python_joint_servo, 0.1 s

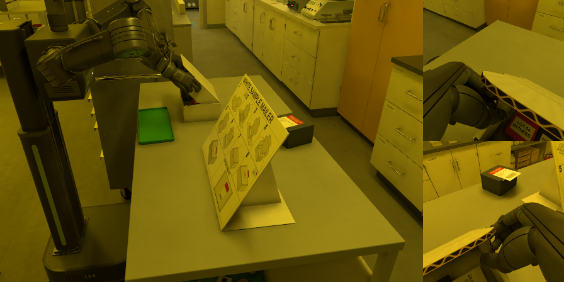R joints 118 33 -124 126 46 -72 173, 527 -81 144, 47 49 -74, 64 -76 -10, 14, tips 11 27 105, 20 57 107, 5 50 106, -9 36 47, -18 35 43. L joints 119 37 -127 126 54 -71 169, 521 128 124, 42 -43 -80, -54 -82 16, 4, tips 13 -30 105, 21 -49 107, 5 -44 106, -9 -36 47, -18 -35 43. Torso joints 695. Base. Camera 404 -1365 621, 12 86 -49, 99 -15 -2
right.servo_j([2.054, 0.570, -2.165, 2.203, 0.803, -1.259, 3.018])
right.gripper.move(0.014)
right.move_thumb(0.011, 0.027, 0.105)
right.move_index(0.020, 0.057, 0.107)
right.move_middle(0.005, 0.050, 0.106)
right.move_ring(-0.009, 0.036, 0.047)
right.move_little(-0.018, 0.035, 0.043)
left.servo_j([2.086, 0.649, -2.224, 2.195, 0.938, -1.234, 2.955])
left.gripper.move(0.004)
left.move_thumb(0.013, -0.030, 0.105)
left.move_index(0.021, -0.049, 0.107)
left.move_middle(0.005, -0.044, 0.106)
left.move_ring(-0.009, -0.036, 0.047)
left.move_little(-0.018, -0.035, 0.043)
torso.move(0.695)
base.move(0.000, 0.000, 0.000)

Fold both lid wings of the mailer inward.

right.servo_j([2.053, 0.570, -2.165, 2.202, 0.802, -1.254, 3.015])
right.gripper.move(0.038)
right.move_thumb(0.012, 0.013, 0.105)
right.move_index(0.019, 0.070, 0.104)
right.move_middle(0.005, 0.065, 0.106)
right.move_ring(-0.009, 0.034, 0.051)
right.move_little(-0.018, 0.033, 0.046)
left.servo_j([2.084, 0.651, -2.224, 2.195, 0.939, -1.224, 2.948])
left.gripper.move(0.000)
left.move_thumb(0.012, -0.043, 0.101)
left.move_index(0.018, -0.035, 0.103)
left.move_middle(0.006, -0.043, 0.105)
